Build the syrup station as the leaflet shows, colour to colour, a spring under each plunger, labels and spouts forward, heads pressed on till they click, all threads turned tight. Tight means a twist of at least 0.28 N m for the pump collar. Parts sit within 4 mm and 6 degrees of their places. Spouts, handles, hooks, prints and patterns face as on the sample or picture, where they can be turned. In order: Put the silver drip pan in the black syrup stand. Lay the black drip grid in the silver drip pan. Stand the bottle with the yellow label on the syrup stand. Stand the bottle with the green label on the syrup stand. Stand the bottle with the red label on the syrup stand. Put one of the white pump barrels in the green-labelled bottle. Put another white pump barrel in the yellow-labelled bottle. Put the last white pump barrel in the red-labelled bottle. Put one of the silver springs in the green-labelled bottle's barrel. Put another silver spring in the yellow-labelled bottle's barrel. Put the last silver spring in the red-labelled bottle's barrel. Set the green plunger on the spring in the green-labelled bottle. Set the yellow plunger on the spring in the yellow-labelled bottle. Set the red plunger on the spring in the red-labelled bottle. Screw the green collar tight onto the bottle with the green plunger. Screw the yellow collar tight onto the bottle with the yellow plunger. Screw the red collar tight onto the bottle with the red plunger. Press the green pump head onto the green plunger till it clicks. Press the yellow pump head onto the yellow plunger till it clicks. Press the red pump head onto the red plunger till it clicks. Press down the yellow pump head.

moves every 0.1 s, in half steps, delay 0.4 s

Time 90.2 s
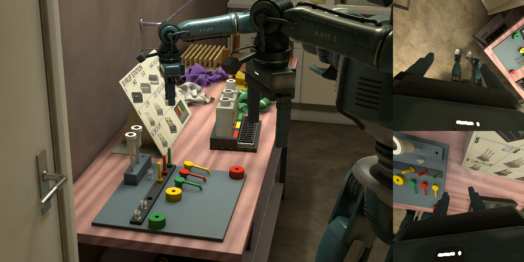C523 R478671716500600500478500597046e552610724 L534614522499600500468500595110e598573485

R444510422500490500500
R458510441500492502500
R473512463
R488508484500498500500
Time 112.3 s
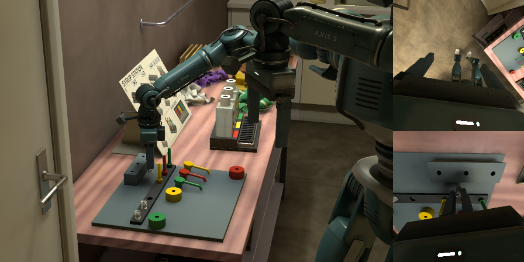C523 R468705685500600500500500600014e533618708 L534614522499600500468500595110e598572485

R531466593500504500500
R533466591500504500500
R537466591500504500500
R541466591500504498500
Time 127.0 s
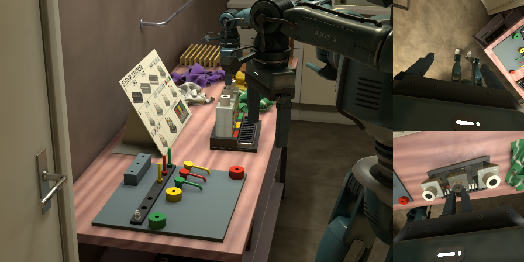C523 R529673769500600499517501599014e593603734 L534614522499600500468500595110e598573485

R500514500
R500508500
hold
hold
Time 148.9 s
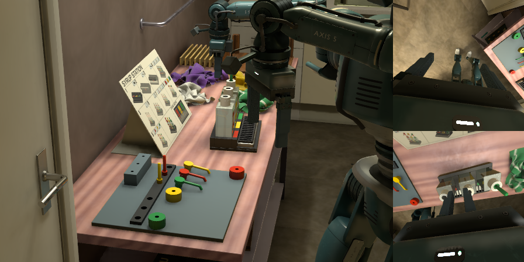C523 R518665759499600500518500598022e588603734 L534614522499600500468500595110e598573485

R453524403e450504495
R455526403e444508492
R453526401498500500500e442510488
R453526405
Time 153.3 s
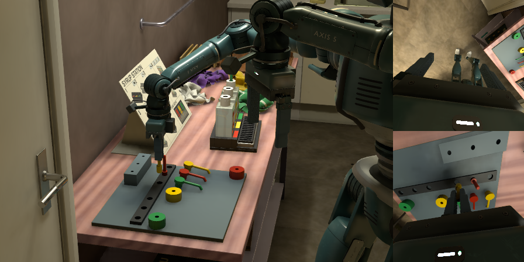C523 R475692674500600500518500598008e537614713 L534614522499600500468500595110e598573485

R527460595
R531466597
R533470597
R539474597
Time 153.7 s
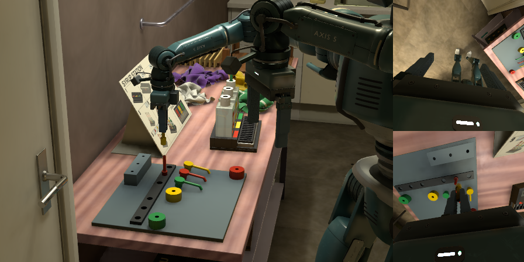C523 R479678691500600500518500598008e548610721 L534614522499600500468500595110e598573485

R543478595
R547480593
R551482594
R555484592e558498516
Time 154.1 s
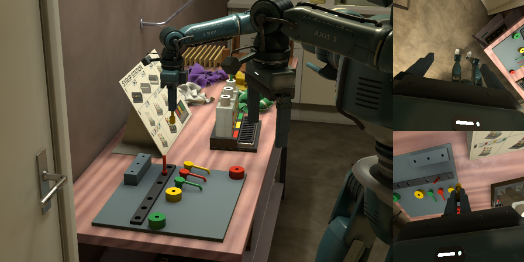C523 R486671712500600500518500598008e560607728 L534614522499600500468500595110e598573485

R559484590e558500514
R562484584e554502512
R564484582
R568486580
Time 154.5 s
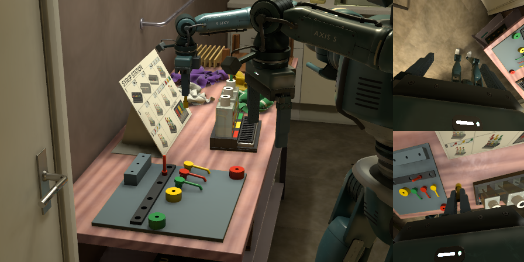C523 R497666732500600500518500598008e573606732 L534614522499600500468500595110e598573485

R572486578
R574488574
R570492568e544498499
R554498552e532504499
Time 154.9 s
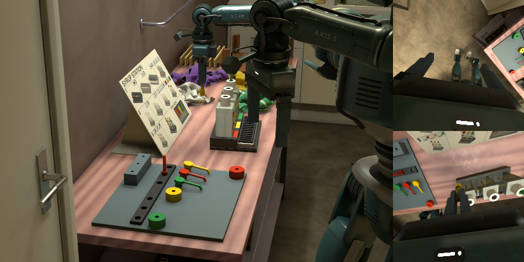C523 R511663751500600499518501598008e584605734 L534614522499600500468500595110e598573485

R537504533
R518504515
hold
hold
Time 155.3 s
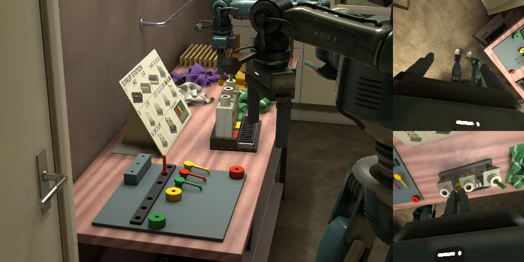C523 R526661766500600499518501598008e594605734 L534614522499600500468500595110e598573485

hold
R498508500
R498516500
R500518500
R500520500
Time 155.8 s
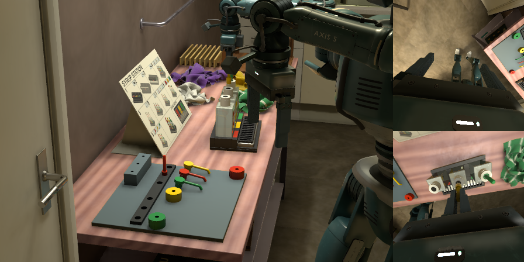C523 R530662769500600500518500598008e595605734 L534614522499600500468500595110e598573485

R500522500
R500522500
R500522500
R500524500
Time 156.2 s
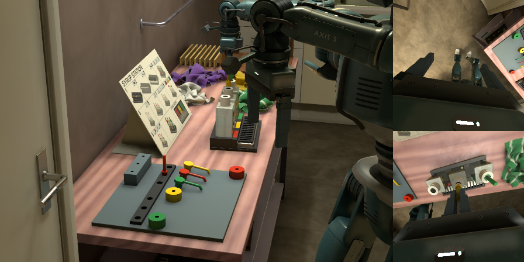C523 R529665769500600500518500598008e595605734 L534614522499600500468500595110e598573485

R500524500
R500520500
hold
hold
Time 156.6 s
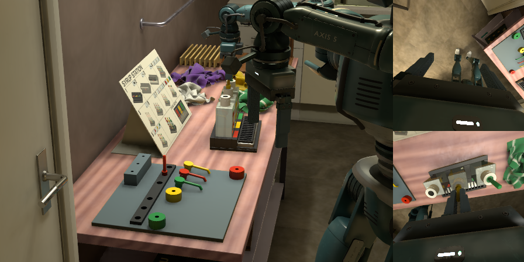C523 R529669769500600500518500598008e594606734 L534614522499600500468500595110e598573485

hold
R500504500500498500512
hold
hold
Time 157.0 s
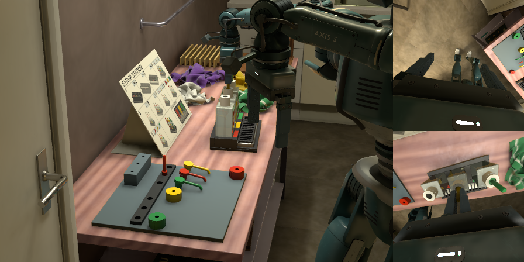C523 R529672769500600500519500598008e594606734 L534614522499600500468500595110e598573485

hold
hold
hold
R500482500
R500462500e506502500
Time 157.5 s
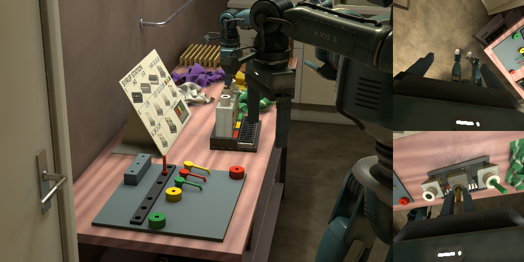C523 R529673769500600500518500598020e594606734 L534614522499600500468500595110e598573485

R498448498
R494444490
R481458467
R464478441
R452502421
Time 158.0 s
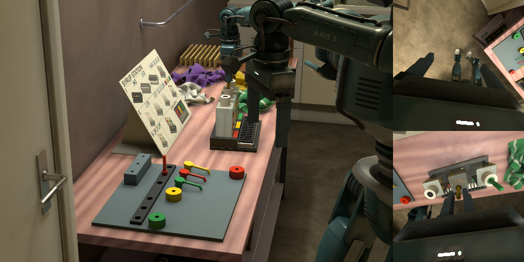C523 R529667769500600500518500598020e595606734 L534613522499600500468500595110e598573485

R449518412
R447528410e470508501
R449530412e462512501
R449534412
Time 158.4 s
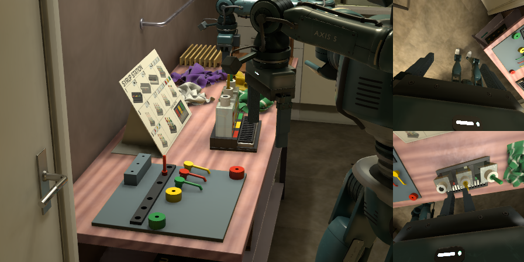C523 R524660760500600500518500598020e593604734 L534614522499600500468500595110e598573485

R449538412
R449540412
R449540412
R451540414
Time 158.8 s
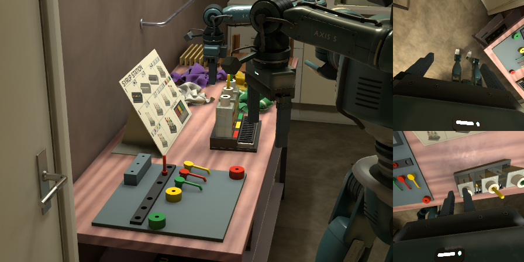C523 R512666741500600500518500598020e585605734 L534613522499600500468500595110e598572485

R451540414
R451540414
R448540416
R450542416500502500500
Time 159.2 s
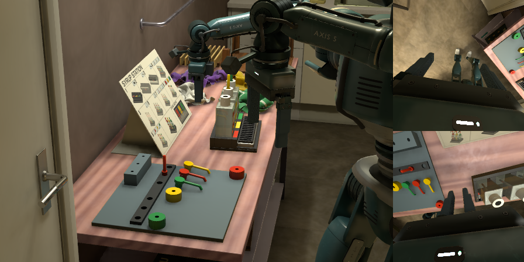C523 R501674722500600500518500598020e572606732 L534614522499600500468500595110e598573485

R450544416
R452544419
R456544423
R466536443
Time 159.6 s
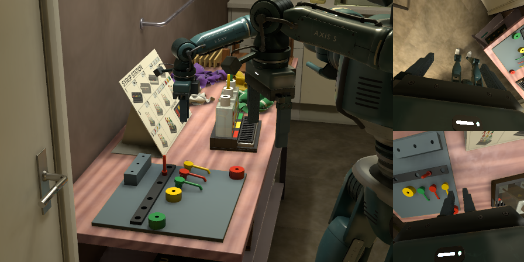C523 R490683703500600500518500598020e556609726 L534614522499600500468500595110e598573485

R479528463
R490514484
hold
hold
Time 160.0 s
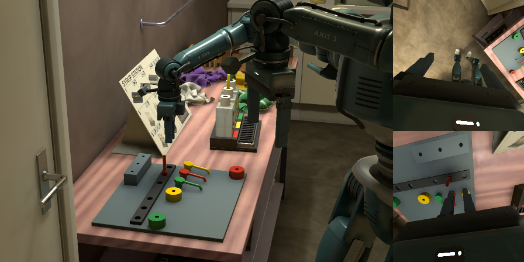C523 R480693686501600500519499598020e542613717 L534614522499600500468500595110e598573485

hold
hold
R498512502
R498528502e490502492
R500538500
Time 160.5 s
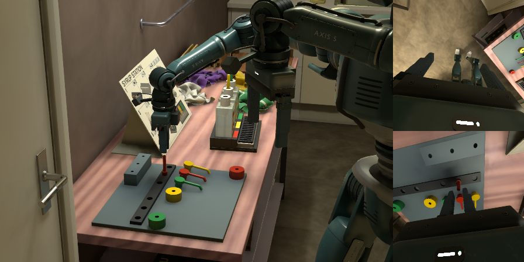C523 R478695683500600500519500598020e540614715 L534614522499600500468500595110e598573485

R500540500
R502538500
R500530500
R500516500
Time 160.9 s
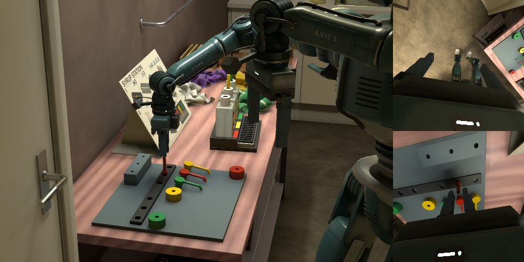C523 R478700683500600500519500598020e538615714 L534614522499600500468500595110e598573485

hold
R500500500
R500500500500500500487
hold
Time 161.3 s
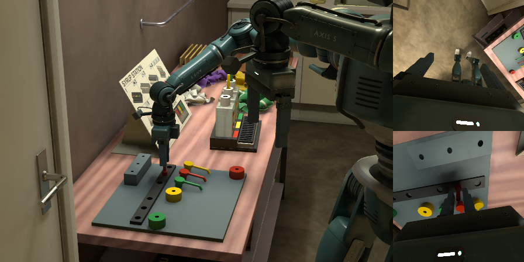C523 R478707683500600500519500598020e537617712 L534614522499600500468500595110e598573485

hold
hold
hold
hold
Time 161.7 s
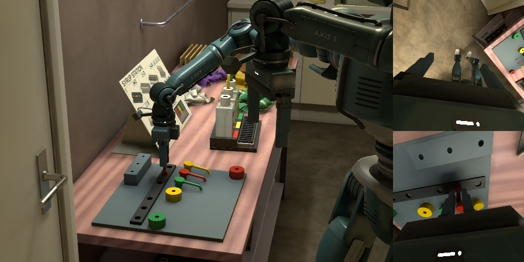C523 R478707683500600500519500598009e537617712 L534614522499600500468500595110e598573485

R500482500
R502464504
R513450520
R529442541
R540442557
R548446567
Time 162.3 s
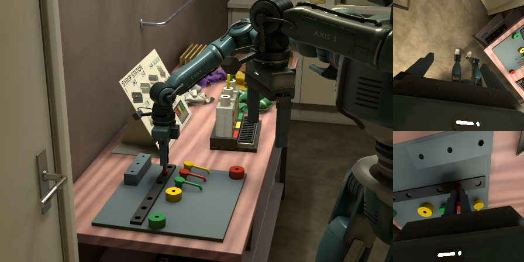C523 R478704683500600500519500598009e538616713 L534614522499600500468500595110e598573485

R552448574
R554450576
R556454574
R554456574
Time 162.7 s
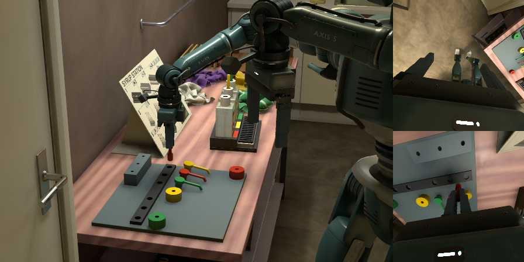C523 R485692693500600500519500598009e550611723 L534614522499600500468500595110e598573485

R556456576e579490524
R554456576e575496518
R556458576
R556458578
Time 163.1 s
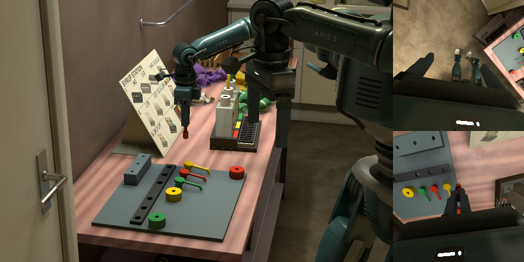C523 R497682709500600500519500598009e568606731 L534614522499600500468500595110e598573485

R556460578
R556460578
R554462576e554500500
R550468572
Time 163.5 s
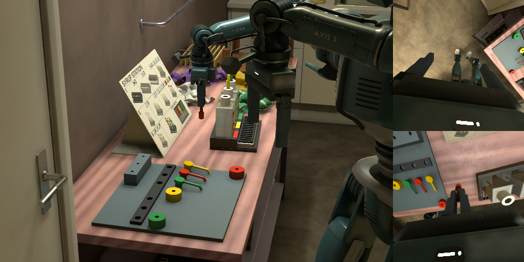C523 R509672725500600500519500598009e584605734 L534613522499600500468500595110e598573485

R540480555
R527492535
R511498518
hold
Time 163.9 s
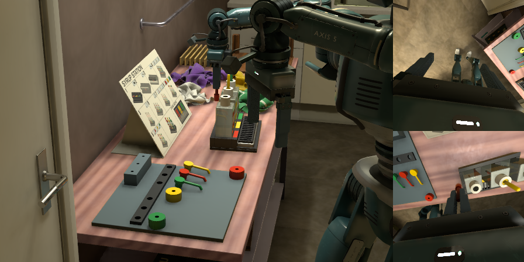C523 R521664742500600500519500598009e596604734 L534613522499600500468500595110e598572485

hold
hold
R500508498
R500514500500500502500
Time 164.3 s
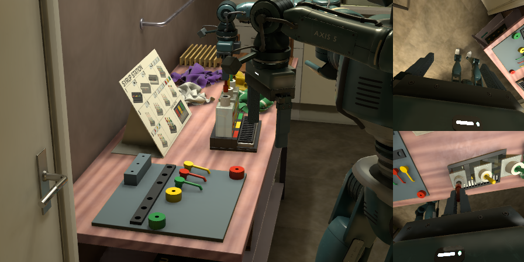C523 R526662749500600500519500598009e599603733 L534614522499600500468500595110e598573485

R500518500
R500520500
R500522500
R500522500
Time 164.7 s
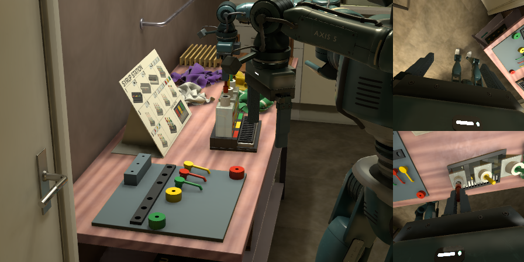C523 R526663749500600500519500598009e599603733 L534614522499600500468500595110e598573485

R500522500e500506500
R500526500e500508500
R500524500e500504500
R500518500e500502500
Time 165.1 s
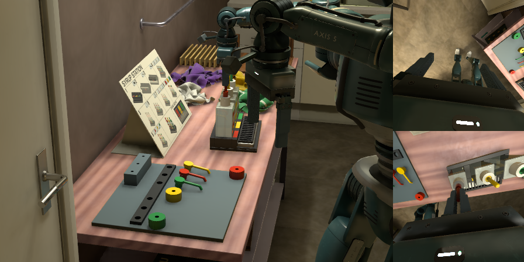C523 R526668749499600500519500598009e599604733 L534614522499600500468500595110e598573485

R500512500e500502500
hold
hold
R500504500500500500512
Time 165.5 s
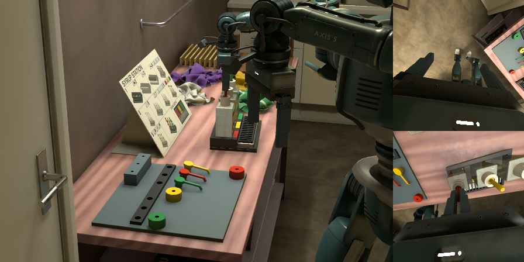C523 R526672749499600500519500598009e598605733 L534613522499600500468500595110e598573485

hold
hold
hold
hold
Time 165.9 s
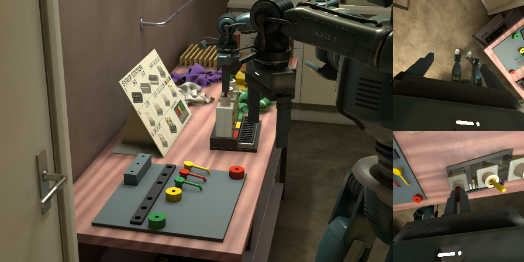C523 R526672749499600500519500598015e598605733 L534614522499600500468500595110e598573485

R498500500
hold
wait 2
R500480500
R500460498500498500500
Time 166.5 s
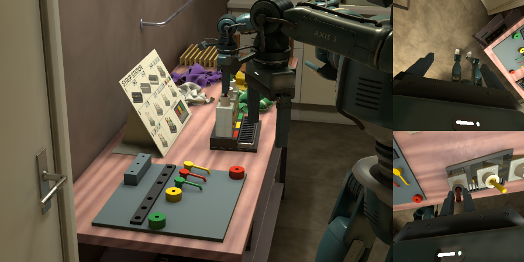C523 R526673749499600500519500598021e598605733 L534614522499600500468500595110e598573485

R500446494500496500500
R496446488500490500537
R485462464500478498500e490504502
R476484435500468498500
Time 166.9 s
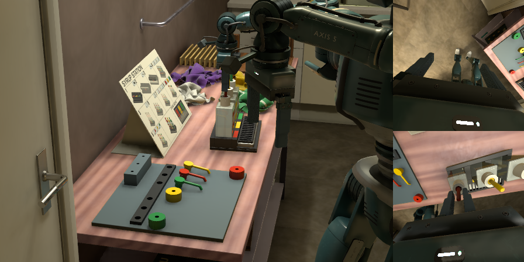C523 R526668748499600500518500598021e599604733 L534614522499600500468500595110e598573485

R468502421500464500500
R468512417500462500500
R470518417500462500500
R470522419498462500500
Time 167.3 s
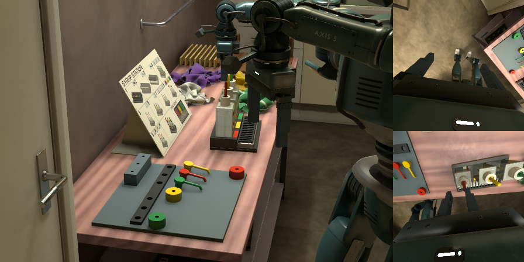C523 R523660741500600500503500600039e597604733 L534613522499600500468500595110e598572485

R470524421498462500500
R470526419500462500500
R470526417500462500500e444512496
R470526419498462500500
